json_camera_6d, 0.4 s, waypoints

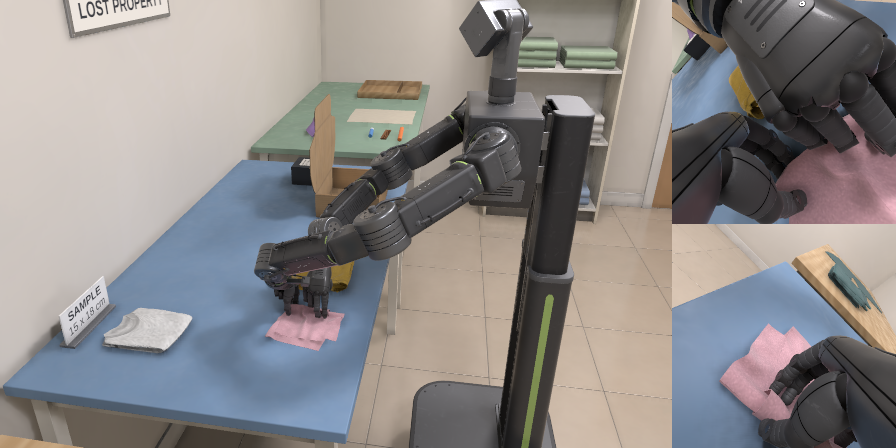R -32 217 1439, 0 93 37, -19 36 -91, 20, tips 13 19 105, 20 52 105, 5 52 105, -8 34 56, -18 33 50. L -115 212 1455, 0 92 39, -18 38 -91, 17, tips 13 -24 104, 20 -54 106, 5 -52 105, -8 -34 56, -18 -33 50. Base. Camera 821, -1 -91 -42
{"right": {"position": [-0.032, 0.217, 1.439], "rotation": [0.982, 0.068, -0.175, -0.188, 0.364, -0.912], "gripper": 0.020, "thumb": [0.013, 0.019, 0.105], "index": [0.020, 0.052, 0.105], "middle": [0.005, 0.052, 0.105], "ring": [-0.008, 0.034, 0.056], "little": [-0.018, 0.033, 0.050]}, "left": {"position": [-0.115, 0.212, 1.455], "rotation": [0.983, 0.069, -0.168, -0.182, 0.383, -0.906], "gripper": 0.017, "thumb": [0.013, -0.024, 0.104], "index": [0.020, -0.054, 0.106], "middle": [0.005, -0.052, 0.105], "ring": [-0.008, -0.034, 0.056], "little": [-0.018, -0.033, 0.050]}, "base": [0.000, 0.000, 0.000]}

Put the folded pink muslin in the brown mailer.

{"right": {"position": [-0.034, 0.222, 1.434], "rotation": [0.982, 0.070, -0.174, -0.187, 0.361, -0.913], "gripper": 0.006, "thumb": [0.013, 0.027, 0.105], "index": [0.020, 0.045, 0.105], "middle": [0.005, 0.045, 0.105], "ring": [-0.008, 0.034, 0.055], "little": [-0.017, 0.032, 0.050]}, "left": {"position": [-0.117, 0.217, 1.449], "rotation": [0.983, 0.069, -0.169, -0.182, 0.381, -0.907], "gripper": 0.000, "thumb": [0.013, -0.030, 0.104], "index": [0.020, -0.045, 0.105], "middle": [0.005, -0.044, 0.105], "ring": [-0.008, -0.034, 0.056], "little": [-0.018, -0.032, 0.050]}, "base": [0.000, 0.000, 0.000]}
